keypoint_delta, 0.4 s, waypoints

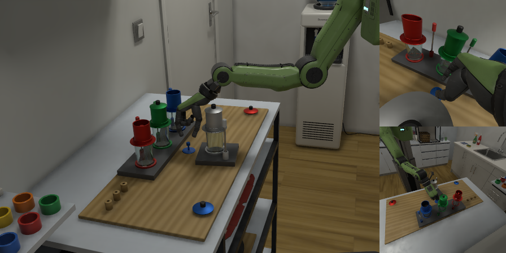R -47 631 1301, -9 95 -31, -96 1 29, 16, tips 15 25 125, 15 69 126, 6 43 74, -10 41 66. Base. Camera 709, -3 42 91, 100 6 0

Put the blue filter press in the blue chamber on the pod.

R499513501496499501505499498t500502500i500498500m500500500r500500500
